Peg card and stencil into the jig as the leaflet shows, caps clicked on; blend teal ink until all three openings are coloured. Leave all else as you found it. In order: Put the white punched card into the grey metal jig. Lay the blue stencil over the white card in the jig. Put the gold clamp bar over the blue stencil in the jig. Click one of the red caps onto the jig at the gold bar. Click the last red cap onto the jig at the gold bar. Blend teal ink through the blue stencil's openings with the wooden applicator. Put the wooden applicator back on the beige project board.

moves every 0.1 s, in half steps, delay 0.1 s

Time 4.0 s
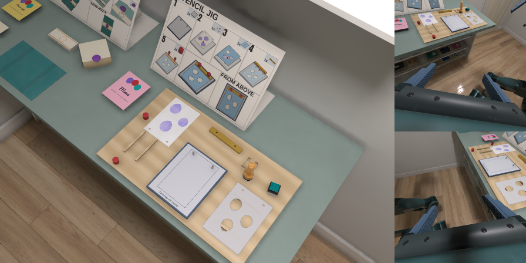C559 R508750279451562561569485571110e540774197 L388742330576562520520506402110e314771291

hold
B503501499
B511505497
B522510494
B534514490
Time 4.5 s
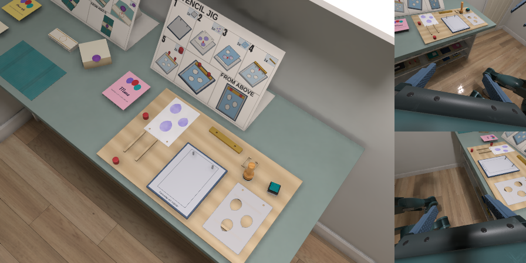C559 R508750282452562562570485570110e539774201 L389742335576562519519507402110e314771297

B543518488
B550521486
B555524484
B559525483
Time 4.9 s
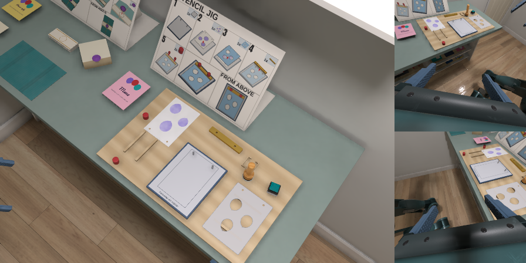C559 R511750302454562564573485567110e539774219 L394742359577562516515506401110e318771324

B560525483
B558524483
B554523484
B549521486
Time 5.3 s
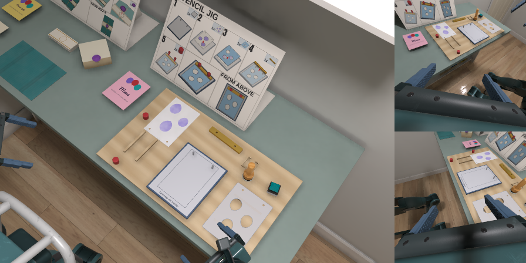C559 R515750325458562566576485563110e539774240 L402743388578562512510506401110e324771357

B542517488
B533513491
B522509494
B511505497
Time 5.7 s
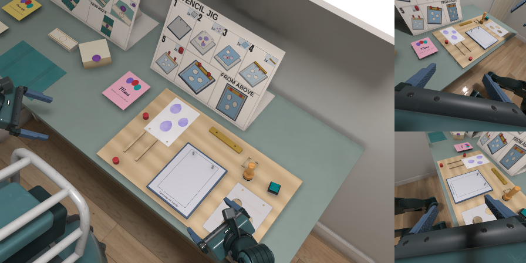C559 R519750338460562567578485561110e540774253 L407743405578562509507506400110e328771376

hold
hold
hold
hold
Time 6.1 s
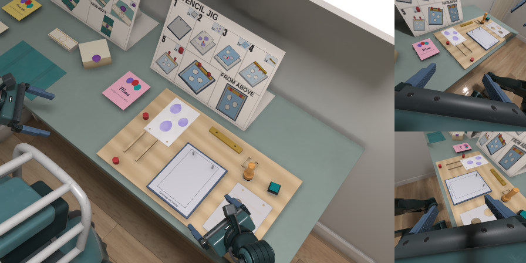C559 R519750339460562567578485561110e540774254 L407742405578562509507506400110e329771377

L502500502
R506502501494506503500 L519504503505506505500
R513506504486514504500 L536510509510514513500
R517508505483520507500 L549512513513518516500
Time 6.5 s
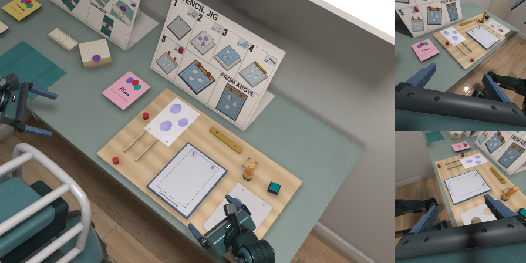C559 R520751339462565566581489557110e541772253 L411744406576565508501510401110e327766379

R519510503481522507500 L555514514513520516500
R519510503481522507500 L555514514513518516500e504430542
R517508503481520507500 L549514515513516516500e536468551
R517508503481520507500 L549512515515518516500e561498557
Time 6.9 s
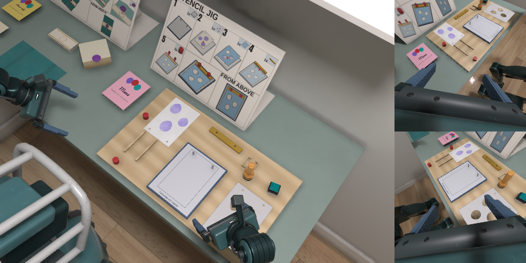C559 R524753340469572562590501544110e544765252 L422747410567574504486518403110e329753389

R519510503479522507500 L557514515515520518500e576502561
R521510505477526508500 L565516516517522520500e590500561
R523510505477528508500 L568518518518524522500
R523510505477528508500 L568516520518524522500
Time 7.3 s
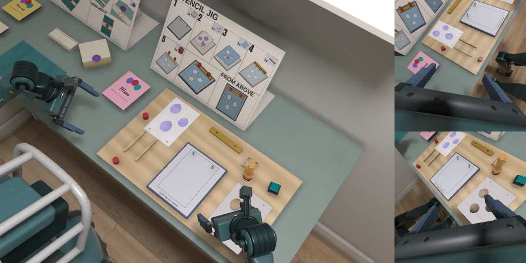C559 R528755341475580554596513525110e548756251 L436751413556583503467526409110e348753402

R523510505479530505500 L568516518518524522500
R521510505482532503500 L568516518518524522500e582468532
R523510505482532503500 L568518518514526522500e573456527
R523510505482532501500 L568516518509530521500e572458521
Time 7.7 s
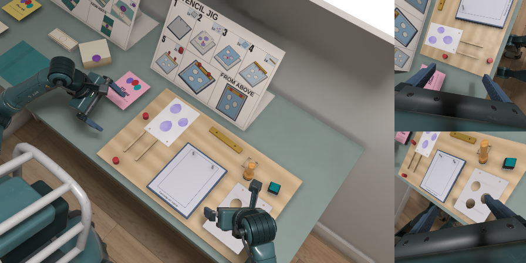C559 R534757342484587546598518499110e551750254 L451754417541591504446528421110e367747410

R523510505482532501500 L568516518505530519500e573462515
R523510505482534503500 L566516518505530519500e576456510
R523510505482534503500e508488527 L568516518505530519500e576454506
R521510505482532501500e510482523 L568516518505530519500
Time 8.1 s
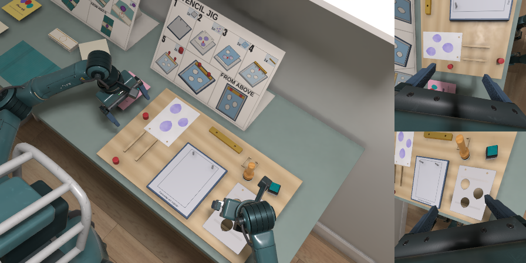C559 R538759343493593537594518472110e553750261 L465758422526597500425520437110e384738412

R523508503484534498500e509480519 L568516518503530520500
R523508505488534498500e507482517 L568516518503530520500
R525508504489536496500e506482513 L568516520505530519500
R523508505489536494500e506478515 L568516520505530519500
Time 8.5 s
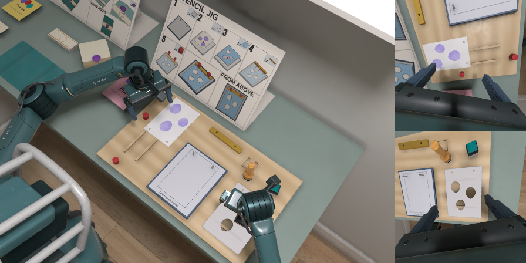C559 R544761344503596527584513447110e555745265 L480761426510599498410508457110e406731408

R523508505489536494500e506480515 L555514516504524516500
R523508505491534495500e505484517 L540510510504518512500
R521508505491534495500e505482517 L523506507503510506500
R523508503489536494500e505480519 L510502502500504500500
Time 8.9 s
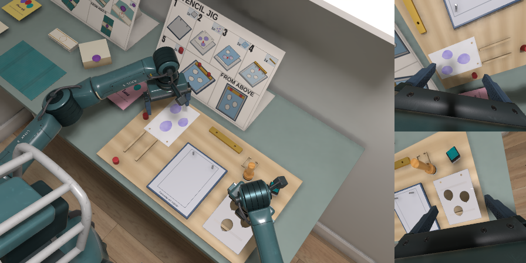C559 R549763345513598518567505425110e556741269 L489763428499600500405500470110e422726401

R519506503491530495500e503482520
R512504502493520497500e502488514 L500502502
R508502501496512499500e501492508 L502502500500500500500
Re501492504
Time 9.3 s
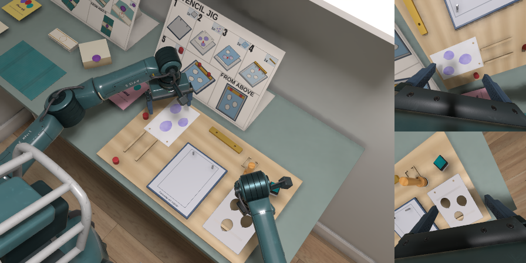C559 R552764345517598509553499415110e556738272 L489764429500600500404500470110e422726401

L500500500
hold
hold
hold
R492530503502498500460 L500504500500508500500
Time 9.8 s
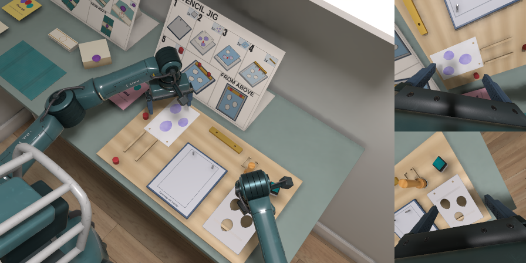C559 R552764345518598509552499415110e556738272 L489764429500600500404500470110e422726400

R484556504504496499460 L500510500500518500500
R488544502504496499460 L500516500500526500500
R496514501502498500460 L500518500500532500500
R500500500502500500460 L498518500500534500500
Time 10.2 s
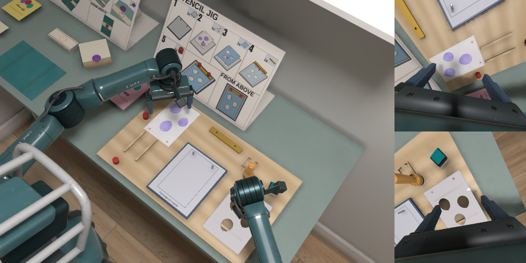C559 R550772346518598512554500416085e556740270 L489766429500600500401500485110e422728401

R500500500500500500463 L500520500500534498500
L500520500500534498500
L500518500500534500500
L500518500500532500500
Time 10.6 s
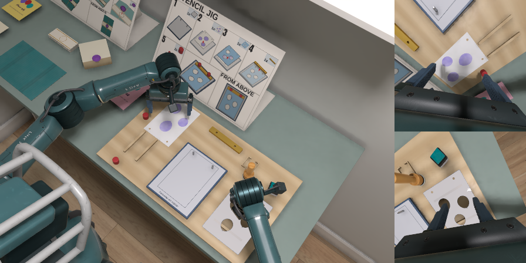C559 R550772346518598512554500416049e556740270 L489770429501600500401501511110e421730402

L500520500500532500500
L500520500500534500500
L500518500500534500500
L500518500500534500500
